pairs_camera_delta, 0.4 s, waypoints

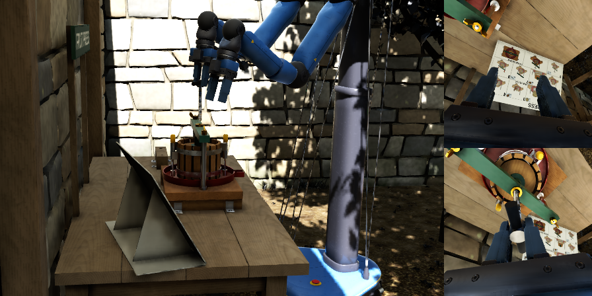R -79 -237 2085, -12 99 4, 85 12 -52, 23. L -19 -162 1850, -25 97 1, 56 16 -81, 62. Base. Camera 642, 2 -98 -21

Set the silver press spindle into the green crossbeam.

R: position x=+2 y=+1 z=-3 rotation rx=-0.3 ry=+0.0 rz=-0.1 grip=-23 | L: position x=+0 y=+0 z=+0 | base forward=+0 left=+0 turn_left=+0.0
